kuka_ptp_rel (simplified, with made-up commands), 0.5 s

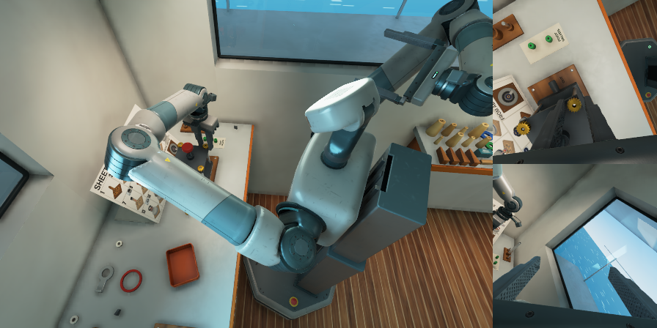R joints 36 135 103 135 142 -114 56, 55 -268 1406, 95 -30 -8, -17 -72 67, 128. L joints 116 7 -110 99 -66 71 -3, 530 -60 997, 0 0 -100, -100 -6 0, 36. Torso joints 662. Base. Camera 86 430 1783, 26 -50 -82, -89 -45 0

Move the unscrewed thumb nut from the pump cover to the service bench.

R: PTP_REL {A1 0.07, A2 0.04, A3 0.03, A4 -0.07, A5 0.05, A6 -0.04, A7 0.00}
L: PTP_REL {A1 0.60, A2 0.13, A3 0.53, A4 -0.09, A5 0.63, A6 0.63, A7 -0.20}
L: GRIP(0.0)
